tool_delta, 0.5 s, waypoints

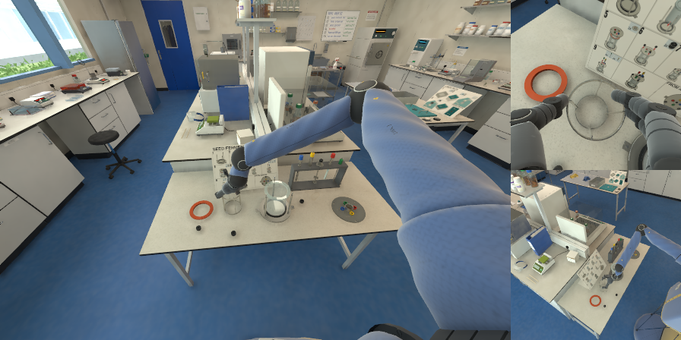R -140 682 632, -26 82 51, 83 -8 55, 85, tips 0 -58 177, 15 35 177, -15 63 178. Base. Camera 1638, 0 65 76, 100 0 0

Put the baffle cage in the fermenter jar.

R514502480501500501484t500520499i500497499m500472499 B499500500
